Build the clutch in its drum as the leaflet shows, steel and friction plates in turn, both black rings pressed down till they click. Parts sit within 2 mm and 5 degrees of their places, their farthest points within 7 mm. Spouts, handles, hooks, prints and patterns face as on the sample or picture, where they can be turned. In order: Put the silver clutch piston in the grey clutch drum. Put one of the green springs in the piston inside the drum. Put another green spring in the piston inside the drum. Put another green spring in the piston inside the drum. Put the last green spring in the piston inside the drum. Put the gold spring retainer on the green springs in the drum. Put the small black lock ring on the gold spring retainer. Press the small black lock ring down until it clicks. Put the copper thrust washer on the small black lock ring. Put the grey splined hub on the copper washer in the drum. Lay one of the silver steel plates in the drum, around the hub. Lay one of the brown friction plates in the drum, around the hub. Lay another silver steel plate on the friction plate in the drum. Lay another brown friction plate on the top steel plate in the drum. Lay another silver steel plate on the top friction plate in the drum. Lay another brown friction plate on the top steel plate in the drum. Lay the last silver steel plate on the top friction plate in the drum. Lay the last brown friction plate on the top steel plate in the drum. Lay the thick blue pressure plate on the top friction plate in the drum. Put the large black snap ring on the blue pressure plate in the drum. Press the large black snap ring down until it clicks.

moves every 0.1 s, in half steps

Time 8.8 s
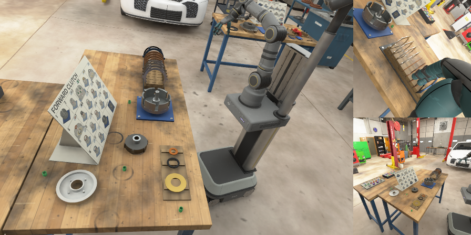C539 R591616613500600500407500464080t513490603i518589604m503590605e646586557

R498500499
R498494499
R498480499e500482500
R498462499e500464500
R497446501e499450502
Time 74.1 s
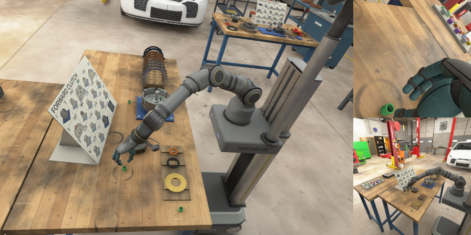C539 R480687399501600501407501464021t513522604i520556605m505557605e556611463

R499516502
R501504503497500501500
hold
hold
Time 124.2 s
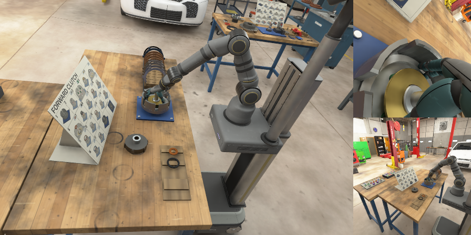C539 R504683504519598508410514541080t513497605i520606595m503601603e577581487

hold
R496500502i499502498m500501500
R498490503
R498476503
R499448502
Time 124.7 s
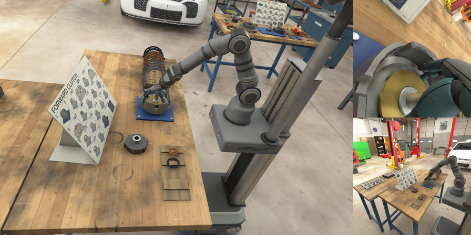C539 R504681505520598508410515541080t513497605i519605596m503602603e578580487

R500424500t500499500
R500398496t500497500
R504392486500504500500t500496499i501502498
R514418453499508502500
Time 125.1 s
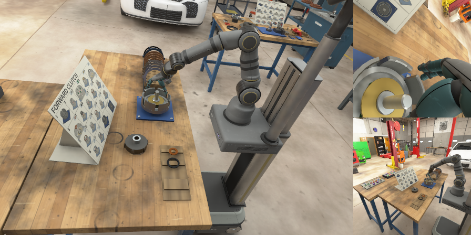C539 R504664503519598508410514542080t513494605i520605596m503602603e587576488

R524456417498514503500
R532494391499518506500
R535514383498520508500i500502498
R536522382499520509500
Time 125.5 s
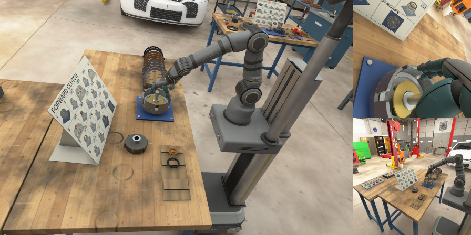C539 R510662484516599505415511551080t513493604i520604597m503602603e593574484

R536524382498520508500
R537526380499518506500
R536526382498520508500i500502498
R536526382498520508500e472512469
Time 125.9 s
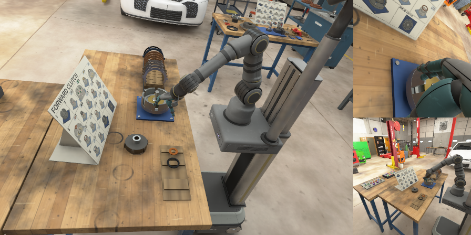C539 R516667463511599503421507561080t513493604i520603597m503602603e592575479

R536524382498520508500
R536524382499520506500
R537524380498520508500
R537526380499520509500
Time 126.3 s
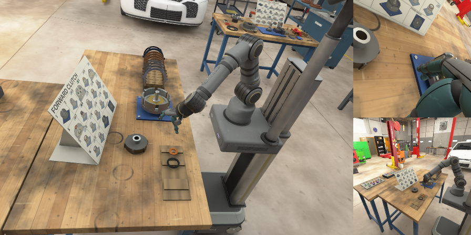C539 R522671441507600501429504570080t513493604i520603597m503602603e585579472

R536526382499518509500
R535526383498518508500
R534532388498518508500
R527550407499516506500
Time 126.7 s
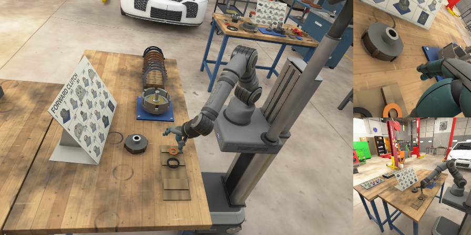C539 R528676420501600501437500578080t513493604i520603597m503602603e580586460

R521564433500512504500
R510560464
R505544484
R501524498
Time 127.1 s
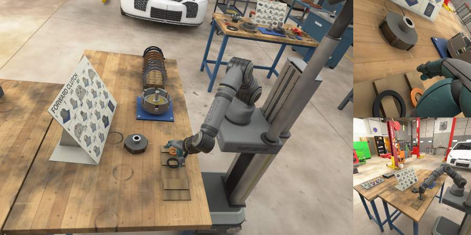C539 R530686413500600501441499580080t513493604i520603597m503602603e577594451

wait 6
R498498503
hold
hold
hold
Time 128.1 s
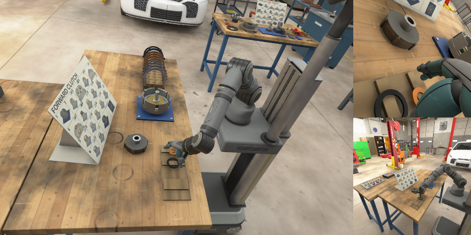C539 R530687413500600500440500580080t513493604i520604597m503602603e576595451

R499508502t500504500i500483508m502484502
R498516503498502499500t500506500i500477508m502479502
R498528503i500478506m502479501
R498532503t500504500
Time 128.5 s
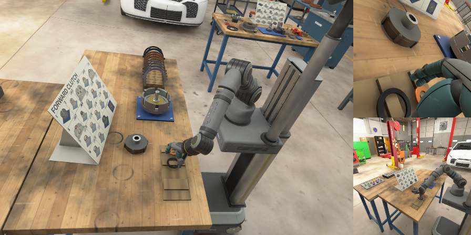C539 R530690413500600500441500581071t513498604i520582605m505583605e576596450

R499532502t500506500i500501500m500499500
R499524502t500501500i500499500m500499500
R499514502
Rt500498500
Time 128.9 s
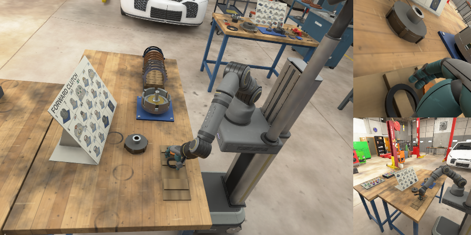C539 R530694413500600500441500581065t513501605i520579605m505579605e575598448

hold
hold
Rt501505500i498495500m498495500
Rt501508500i498494500
Ri499494500m498495500
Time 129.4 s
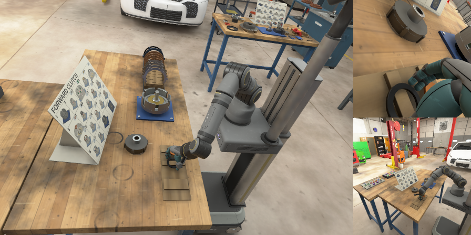C539 R530695413500600500441500581058t513504605i518574605m504575605e575598448

Rt501506500i500494500m499495500
Rt501504500i500494500m500496500
Rt501506500i500494500m500496500
Rt501507500i500494500m500496500
Rt501508500
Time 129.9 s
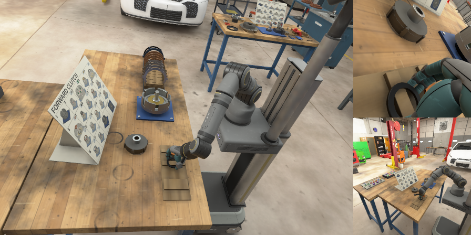C539 R530695413500600500441500581050t514507605i518570605m503570605e575598448

Rt501509500i499494500m500497501
Rt500510500
Rt500511500
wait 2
R499488502
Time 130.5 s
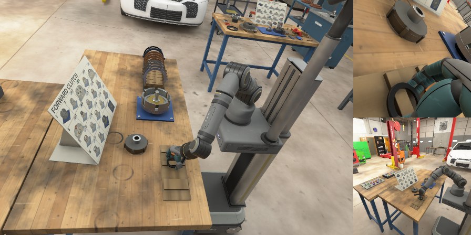C539 R530695413500600500441500581049t514508605i518570606m503570606e575598448

R499474502
R499444506
R495422516500498500500
R488406539500494500500
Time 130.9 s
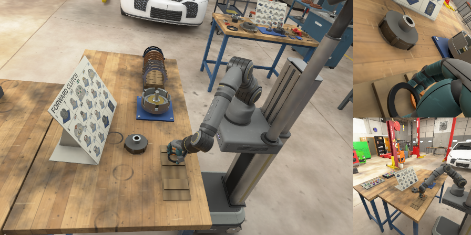C539 R529684414500600500441501580049t514509605i518570606m503571606e577594451

R480404565500490500500
R474410587500486500500
R471416596500484500500
R470422601500484500500
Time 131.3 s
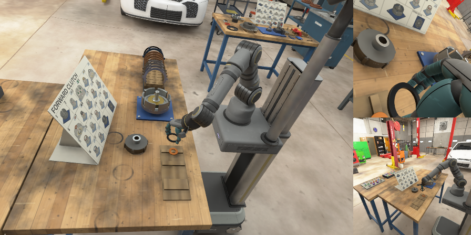C539 R525669429500600499434501575049t514509605i518570606m503571606e584582464

R469424603500484500500
R468426604500484500500
R467428606503484499500
R465438610503484499500
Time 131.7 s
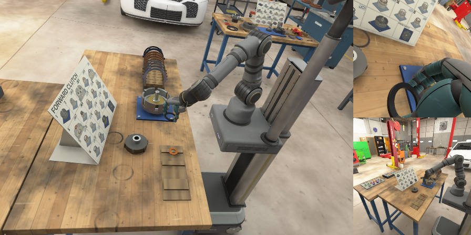C539 R520656448500600499427501568049t514509605i518570606m503571606e594575476

R464450616502482501500
R463468620500482500500
R463484625500480500500
R461502624500480500500
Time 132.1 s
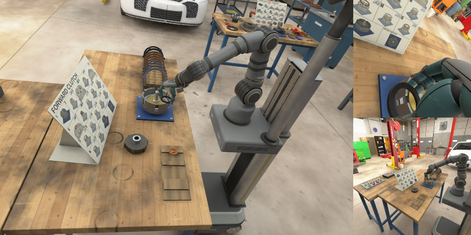C539 R513650469501600499419501559049t514509605i518570606m503571606e602572483

R461516624500480500500
R462526622502482501500
R463534620502482501500
R463538620500482500500
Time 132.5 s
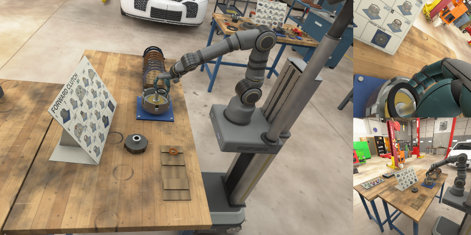C539 R507655491501600500413501549049t514509605i518570606m503571606e601572486

R464544616500482500500
R472558595500484500500
R480574565502488501500
R491570534
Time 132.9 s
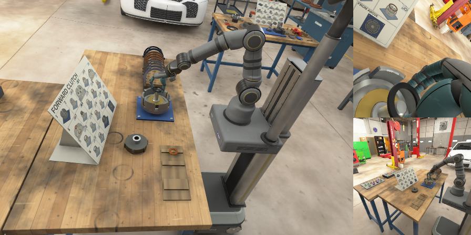C539 R503666506501600500409501541049t514509605i518570606m503571606e592574488

R496552514
R499526502
hold
R500502500
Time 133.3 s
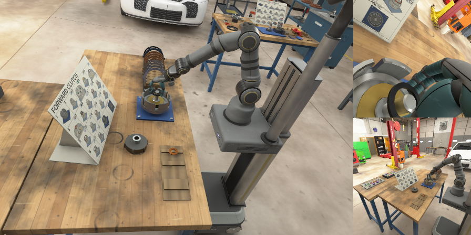C539 R502671507501600500409501540049t514509605i518570606m503571606e588576488

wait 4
R498500499
hold
hold
hold
R501508498503500499500
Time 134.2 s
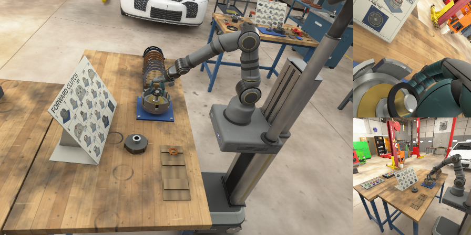C539 R502672507501600500409501540049t514509605i518570606m503571606e588576488

R501518498505500499500
R502532497507500497500
R500542496507500497500
R501540498507500497500
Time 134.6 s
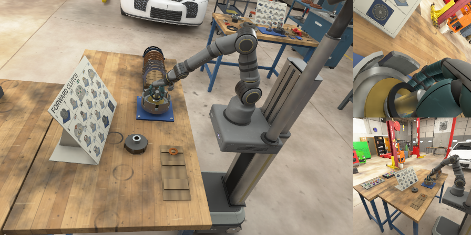C539 R503677506502600504409501540049t514509605i518570606m503571606e584577484

R500530500
hold
R500506500
hold
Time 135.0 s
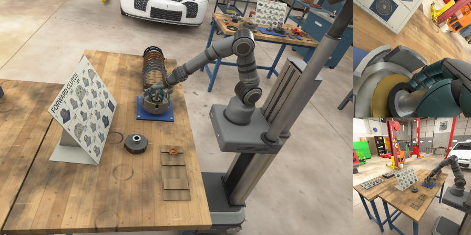C539 R503680506503600506409500540049t514509605i518570606m503571606e581579481

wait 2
Rt500505500i500497500m500498500
Rt500501500i500499500m500499500
Rt500499500i500501500m500501500
Rt500499500i500502500m500502500
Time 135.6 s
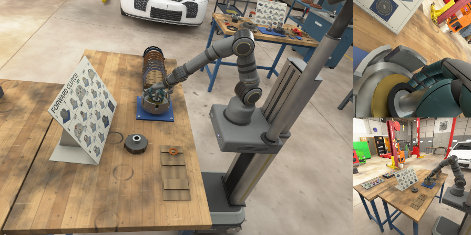C539 R503680506503600506409500540051t514507605i518571606m503571606e581579481

Rt500498500i500503500m500503500
Rt500497500i500503500m500504500
Rm500504500
Rt500499500m500504500
hold
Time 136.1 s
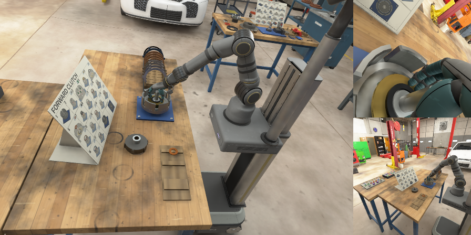C539 R503680506503600506409500540058t514504605i518574606m503576606e581579481

R499498502
R499496502
R499494502m500501500
R499490502t499499500i501501500m501500500
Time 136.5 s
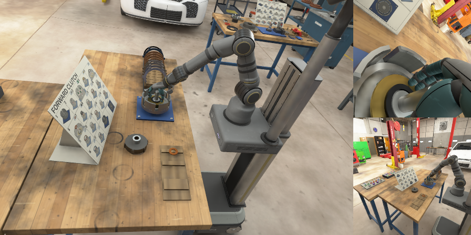C539 R503680506503600506409500540058t514504605i518574606m503577606e581579482

R499488502t499498500i502502500m502500500
R500488500t499498499m502500499
R500492500e507496511
hold
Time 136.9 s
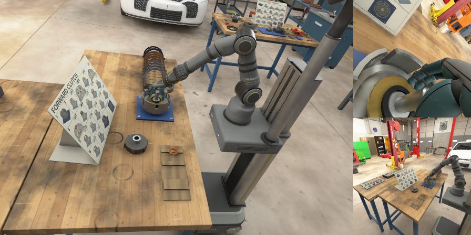C539 R503678506503600506409500540061t513503605i520576606m505577605e583578483

hold
hold
hold
R499500502497500501500t499506500i500496500m500494500
R501502503495500501500i500490500m500489500
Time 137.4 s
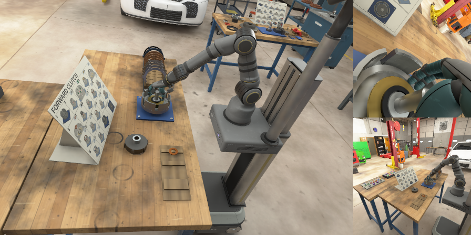C539 R503678506503600505409500540060t513503604i520576606m505576605e583578484

R502504504491500504500t500506500
R503506502491500504500t500505500i500497500m500495500
R503512502493500503500t500505500i500497500m500498500
R502516501t500506500i500496499m500497499
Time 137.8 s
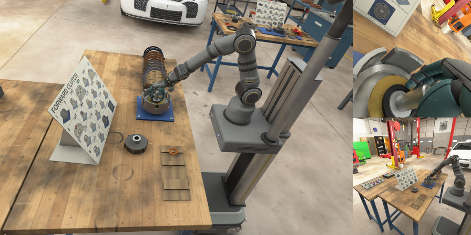C539 R503679507501600500409500540044t513510604i520568606m505567605e583578485

R500520500t502523496i499486498m500488497
R500524500t502529493i499485497m500485496
R502526501t502520496i499488498m500489498
R499528502t501513498i499490499m500499501
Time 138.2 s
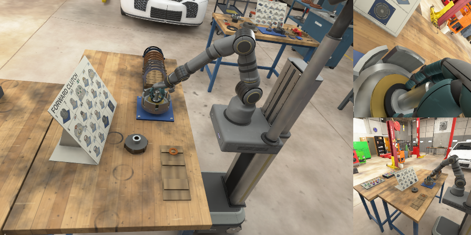C539 R503680506499600500409499540032t512516604i520566605m505555602e582578483

R499530502t501507499i500492499m500505502
R499528502t501502500i500496500m500507502
R499520502
R499508502i500495500
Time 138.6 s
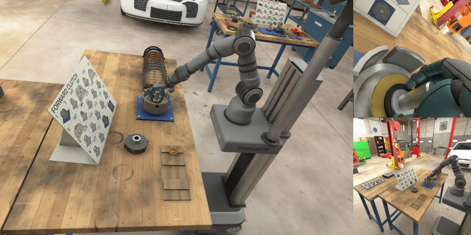C539 R503680506499600500409499541034t512515604i520566605m505557603e582579483

R499496502t501501500i500496500
R501478503t501500500i500497500m501505502
R502454501t501499500
R500434500t500497500i500502500m500505501
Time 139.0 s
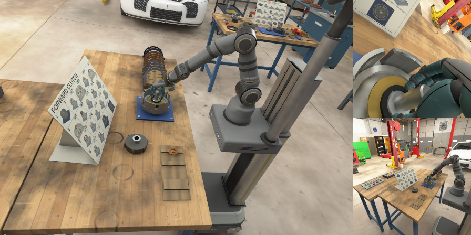C539 R503677507500600500409500540035t513515604i520563605m505562605e585577487

R500436500
R498450499
R500472500m500501500
hold
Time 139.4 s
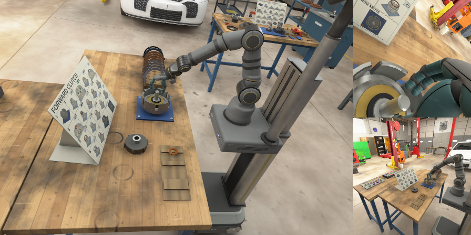C539 R503667506500600500409500540040t513513604i520566605m505566605e591575489

hold
hold
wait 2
R499486502t500495500i500506500m500506500
R500474496500502500500t500493500i500507500m500507500
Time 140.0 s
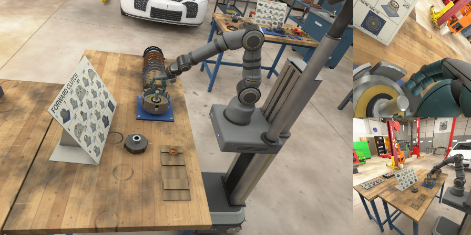C539 R504667507500600500408500540042t513512604i520567605m505567605e592575489

R507462472500508500500
R519464441500516500500
R532484412500526500500
R537506394500532500500
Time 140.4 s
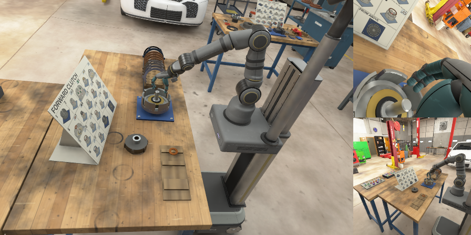C539 R506661498500600500412500548054t513506604i520573605m505573605e597573487

R541524385500536500500
R540528382500536500500
R541530380500536500500
R541530380500536500500
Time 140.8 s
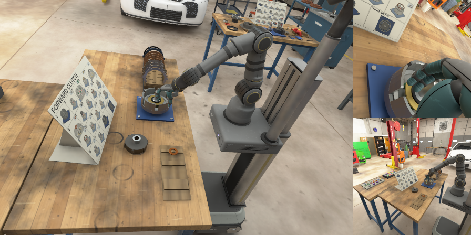C539 R514665477500600500425500566054t513506604i520573605m505573605e596574482

R541530380498536499500
R542530383498536499500
R543530381498536499500
R543530381500536500500
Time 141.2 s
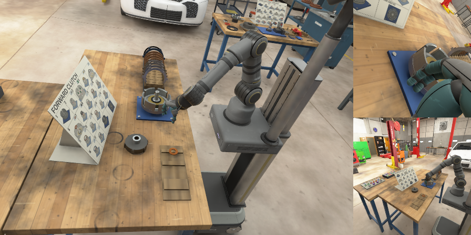C539 R521671455500600500441500581054t513506604i520573605m505573605e588577474

R541530380500536500500e448542439
R540536386498536499500
R533552406498530499500
R526566429498522499500
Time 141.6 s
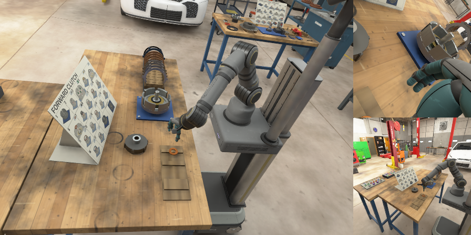C539 R528677435500600500460500592054t513506604i520573605m505573605e579585463

R515564460500512500500
R506548482
R501526498
R499510502498500499500
